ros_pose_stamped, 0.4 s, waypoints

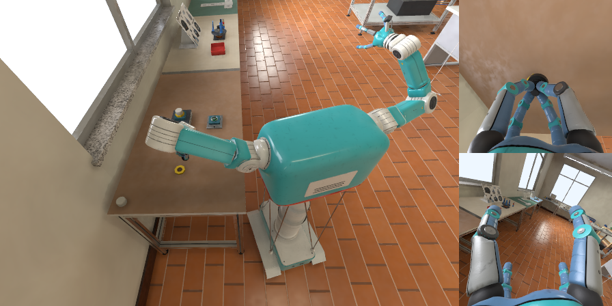R 438 -443 499, 100 0 -7, -3 -92 -39, 126, tips 0 -73 123, 72 0 123, 0 72 123, -72 0 123. L 295 535 107, 21 21 -95, 7 -98 -20, 9, tips 0 11 123, 11 0 123, 0 -11 123, -11 0 123. Base. Camera -437 425 957, 62 -11 -78, -25 -97 -6
right_pose: {position: {x: 0.4380, y: -0.4429, z: 0.4994}, orientation: {x: -0.717, y: 0.147, z: -0.668, w: 0.135}}
right_gripper: {position: 0.1261}
right_thumb: {thumb_x: 0.0000, thumb_y: -0.0726, thumb_z: 0.1232}
right_index: {index_x: 0.0724, index_y: 0.0000, index_z: 0.1233}
right_middle: {middle_x: 0.0000, middle_y: 0.0724, middle_z: 0.1233}
right_ring: {ring_x: -0.0724, ring_y: 0.0000, ring_z: 0.1233}
left_pose: {position: {x: 0.2951, y: 0.5349, z: 0.1074}, orientation: {x: -0.988, y: -0.024, z: -0.111, w: 0.105}}
left_gripper: {position: 0.0092}
left_thumb: {thumb_x: 0.0000, thumb_y: 0.0113, thumb_z: 0.1230}
left_index: {index_x: 0.0114, index_y: 0.0000, index_z: 0.1228}
left_middle: {middle_x: 0.0000, middle_y: -0.0112, middle_z: 0.1230}
left_ring: {ring_x: -0.0113, ring_y: 0.0000, ring_z: 0.1231}
base: {forward: 0.0000, left: 0.0000, turn_left: 0.000}

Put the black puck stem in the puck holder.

right_pose: {position: {x: 0.4381, y: -0.4426, z: 0.4993}, orientation: {x: -0.717, y: 0.147, z: -0.668, w: 0.135}}
right_index: {index_x: 0.0723, index_y: 0.0000, index_z: 0.1233}
right_middle: {middle_x: 0.0000, middle_y: 0.0723, middle_z: 0.1233}
left_pose: {position: {x: 0.4146, y: 0.4533, z: 0.1177}, orientation: {x: -0.978, y: 0.134, z: -0.136, w: 0.088}}
left_gripper: {position: 0.0000}
left_thumb: {thumb_x: 0.0000, thumb_y: 0.0023, thumb_z: 0.1180}
left_index: {index_x: -0.0006, index_y: 0.0000, index_z: 0.1168}
left_middle: {middle_x: -0.0010, middle_y: 0.0018, middle_z: 0.1160}
left_ring: {ring_x: 0.0027, ring_y: 0.0000, ring_z: 0.1161}
base: {forward: 0.0001, left: 0.0001, turn_left: 0.000}
